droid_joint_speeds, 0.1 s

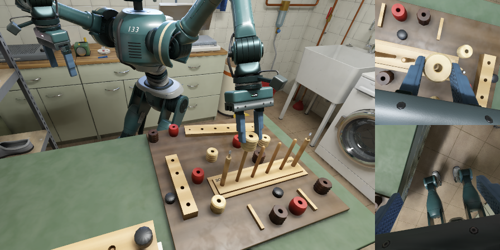R joints 115 10 -89 85 -66 97 -103, 416 21 269, 0 0 -100, 0 -100 0, 110. L joints 6 147 -52 104 -45 30 27, 290 655 215, 27 37 -89, 80 -59 0, 37. Torso joints 378. Base. Camera 706 734 544, -66 -44 -61, -58 81 4

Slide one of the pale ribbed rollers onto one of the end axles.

[0.00, 0.00, 0.00, 0.00, 0.00, 0.00, 0.00, 0.00, -0.02, -0.04, -0.03, 0.05, -0.10, -0.09, 0.08, 0.75, -0.001, 0.000, 0.000, 0.00]
